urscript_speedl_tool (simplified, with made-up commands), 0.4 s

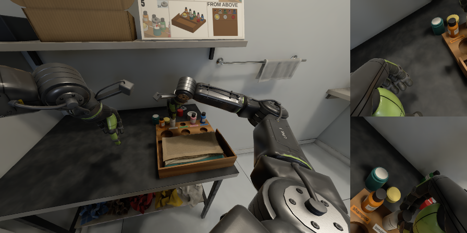R -14 347 498, -2 100 7, -33 -7 94, 14, tips 15 30 125, 24 58 125, 6 58 125, -10 43 56, -22 42 50. L -192 285 285, 14 99 -10, 32 -14 -94, 46, tips 15 -16 124, 21 -77 125, 4 -78 125, -13 -78 122, -28 -80 109. Base. Head -33 35. Camera 445, 0 58 81, 100 0 0

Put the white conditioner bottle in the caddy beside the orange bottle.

right: speedl(in_tool([-0.001, 0.000, 0.015, 0.00, 0.00, 0.00]), a=5)
right: rq_move(255)
right: set_thumb([0.000, 0.000, 0.000])
right: set_index([0.000, 0.000, 0.000])
right: set_middle([0.000, 0.000, 0.000])
right: set_ring([0.000, 0.000, 0.000])
right: set_little([0.000, 0.000, 0.000])
left: speedl(in_tool([0.000, 0.000, 0.000, 0.00, 0.00, 0.00]), a=5)
left: rq_move(132)
left: set_thumb([0.000, 0.000, 0.000])
left: set_index([0.000, 0.000, 0.000])
left: set_middle([0.000, 0.000, 0.000])
left: set_ring([0.000, 0.000, 0.000])
left: set_little([0.000, 0.000, 0.000])
set_base([0.000, 0.000, 0.000])
set_head([0.00, 0.00])
